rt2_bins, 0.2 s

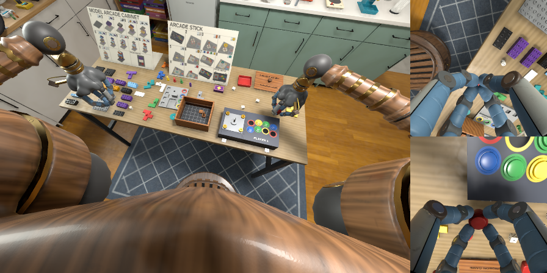R 571 -350 886, 2 0 -100, 77 64 1, 28, tips 0 -25 178, 24 0 178, 0 23 178, -24 0 178. L 454 519 989, 0 0 -100, 35 94 0, 5, tips 0 12 178, 13 0 177, 0 -12 178, -11 0 178. Base. Camera 85 16 1521, 41 4 -91, 11 -99 1

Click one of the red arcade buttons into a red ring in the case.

0 84 137 135 128 128 128 237 128 128 128 128 128 128 128 128 128 128 128 128 128 128 128 128 128 128 255 128 128 128 128 128 128 128 128 128 128 128 128 128 128 128
